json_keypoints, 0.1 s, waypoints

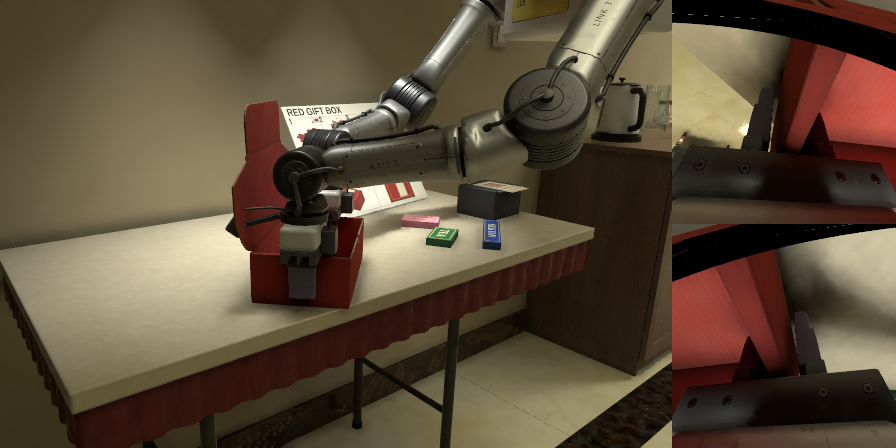R 487 32 35, 0 1 -100, -29 -96 -1, 22. L 552 251 32, 0 0 -100, -29 -96 0, 22. Base. Camera 621 1006 338, -15 -95 -27, -99 15 1
{"right": {"points": [486.8, 30.9, 155.0, 493.1, 52.0, 35.1, 480.8, 11.4, 34.8]}, "left": {"points": [551.3, 251.1, 151.7, 545.5, 231.0, 31.6, 557.6, 271.7, 31.8]}, "base": [0.0, 0.0, 0.000]}

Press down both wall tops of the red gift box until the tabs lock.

{"right": {"points": [487.0, 32.4, 155.0, 492.5, 52.4, 34.9, 480.4, 11.7, 35.1]}, "left": {"points": [550.2, 252.0, 154.4, 544.3, 231.6, 34.4, 556.3, 272.2, 34.4]}, "base": [-0.4, -0.1, 0.000]}
